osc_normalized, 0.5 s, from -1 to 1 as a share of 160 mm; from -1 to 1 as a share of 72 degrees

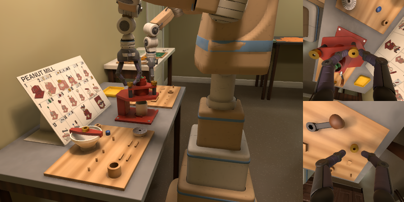R 407 -369 65, 1 0 -100, 35 -94 0, 39, tips 0 -28 146, 0 28 147. L 392 66 187, 0 0 -100, 89 45 0, 22, tips 0 20 146, 0 -19 146. Base. Camera 65 969 478, 23 -90 -37, -97 -24 -2

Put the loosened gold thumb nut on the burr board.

[0.000, 0.000, 0.000, 0.000, 0.000, 0.000, 0.37, 0.000, 0.000, 0.000, 0.000, 0.000, 0.000, 0.005, 0.004, 0.034, 0.004, 0.000, 0.036, 0.89, 0.000, 0.000, 0.000, 0.000, 0.000, 0.000, 0.000, 0.000, 0.000]
